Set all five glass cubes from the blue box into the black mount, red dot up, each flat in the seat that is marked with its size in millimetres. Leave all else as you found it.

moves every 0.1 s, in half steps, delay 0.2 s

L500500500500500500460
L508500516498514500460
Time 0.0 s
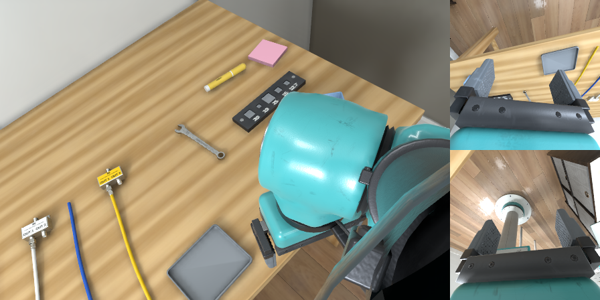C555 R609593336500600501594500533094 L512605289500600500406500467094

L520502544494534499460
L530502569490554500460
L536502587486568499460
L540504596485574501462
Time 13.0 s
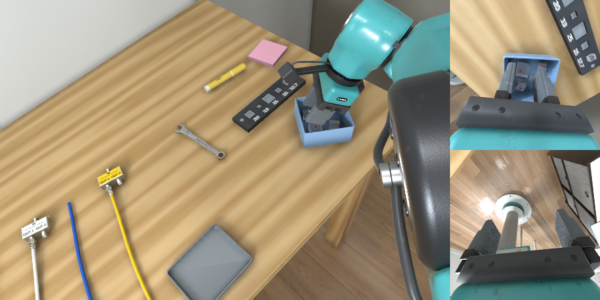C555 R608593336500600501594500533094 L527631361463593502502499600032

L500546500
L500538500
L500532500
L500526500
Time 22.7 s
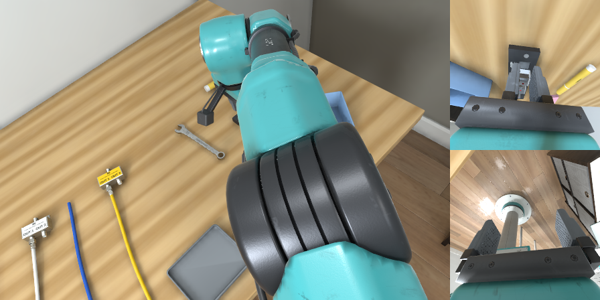C555 R609593336500600501594500533094 L492638374507599514433494574019

hold
hold
L502506500
L502514500502500500500
L500514500
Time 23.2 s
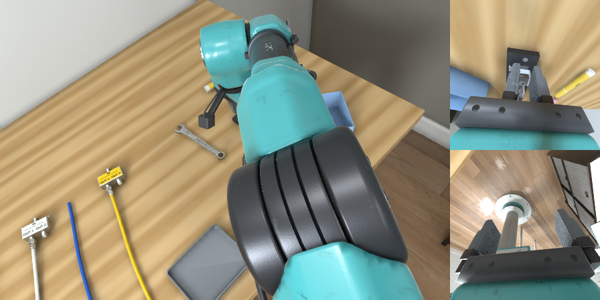C555 R609593336500600501594500533094 L492640374506599514431494573019

L500506500
L501504496
L500504492498500501500
L499504496492500500500
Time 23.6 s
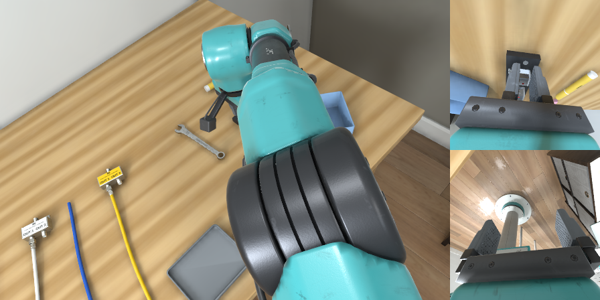C555 R609593336500600501594500533094 L492642374506599515431493573019

L500504500485500501500
L502504500487500501500
L502502500492500500500
L500502500
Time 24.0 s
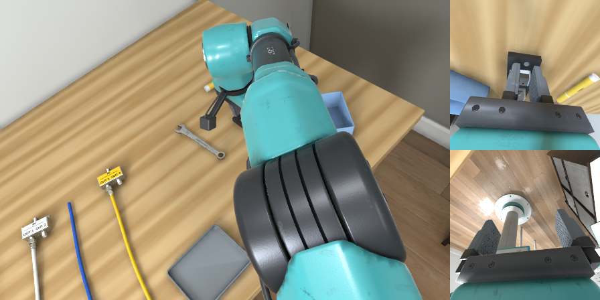C555 R609593336500600501594500533094 L492642374506599509431497573019

hold
hold
L500502500500500500510
L500502500500500500505
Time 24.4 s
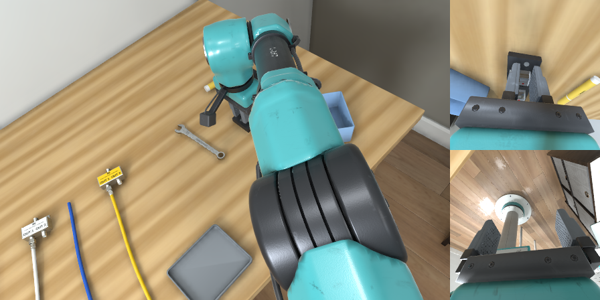C555 R609593336500600501594500533094 L492642374506600506431500573019

hold
hold
L500484500
L500458500
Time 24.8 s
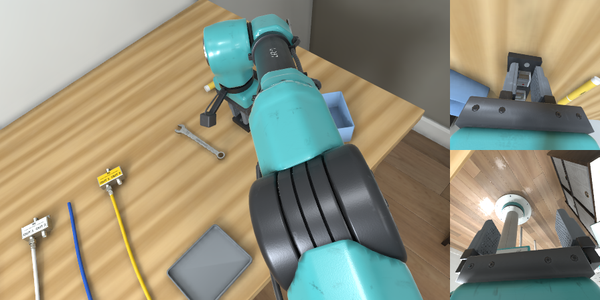C555 R609593336500600501594500533094 L492643374506600506431500573024

L519446497497514505500
L554460491490540516500
L580472487486556523492
L586482484485560525500
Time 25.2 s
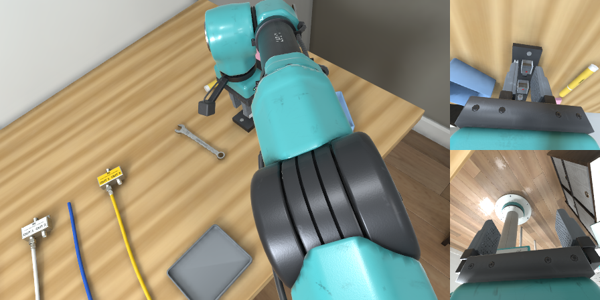C555 R609593336500600501594500533094 L495634373503600503438499578024

L586488486489560526500
L588492487493562529500
L583494488495560528500
L581498491500556527500
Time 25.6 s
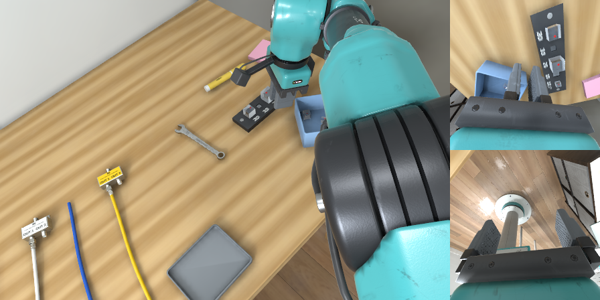C555 R609593336500600501594500533094 L514631370483598497480499598016

L564502493501546521500
L545506495501532515500
L523508499502518509500
L510504500
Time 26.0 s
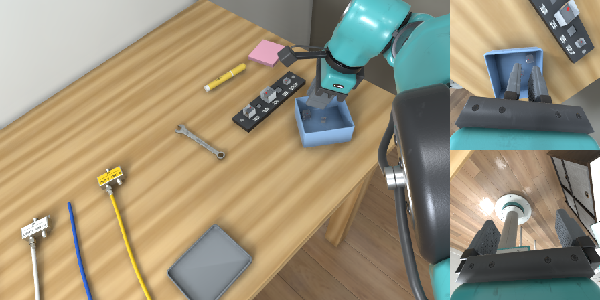C555 R609593336500600501594500533094 L530630368465594507519500598016

hold
hold
hold
L500522500500498500500
L500542500
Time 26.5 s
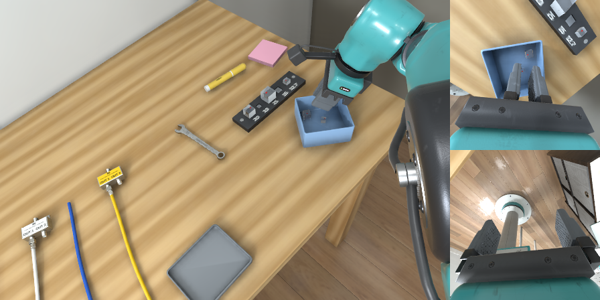C555 R609593336500600501594500533094 L532631368463593509524500597016

L500548500498498500500
L500544500
L500536500
L500524500
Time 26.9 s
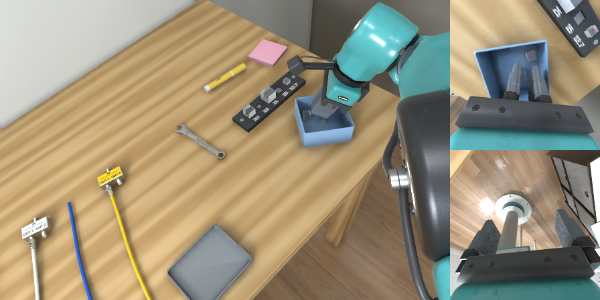C555 R609593336500600501594500533094 L532638368463593508523500597016

L500512500
hold
hold
L498500500500500500484
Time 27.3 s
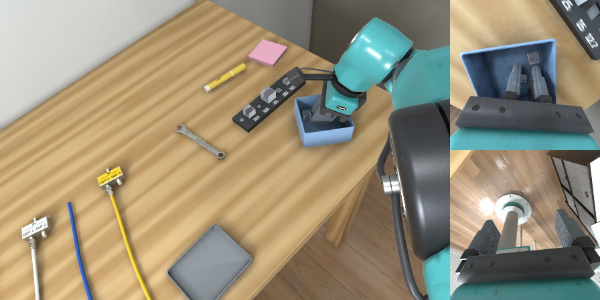C555 R609593336500600501594500533094 L532644368463593508523500597016

hold
hold
hold
hold
